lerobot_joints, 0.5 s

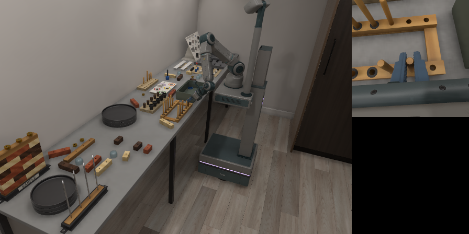R joints -41 46 41 124 -98 69 -27, 328 392 71, 71 0 -70, -1 -100 0, 11. Torso joints 521. Base. Camera -290 2146 980, 33 -80 -50, -92 -39 3
{"j1.pos": -40.7, "j2.pos": 46.4, "j3.pos": 40.5, "j4.pos": 124.1, "j5.pos": -97.7, "j6.pos": 69.3, "j7.pos": -27.1, "grip.pos": 10, "t1.pos": 520.8, "forward.pos": 0.0, "left.pos": 0.0, "turn_left.pos": 0.0}

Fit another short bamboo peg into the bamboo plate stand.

{"j1.pos": -40.5, "j2.pos": 46.3, "j3.pos": 40.6, "j4.pos": 124.0, "j5.pos": -97.5, "j6.pos": 69.1, "j7.pos": -27.4, "grip.pos": 20, "t1.pos": 520.6, "forward.pos": 0.0, "left.pos": 0.0, "turn_left.pos": 0.0}
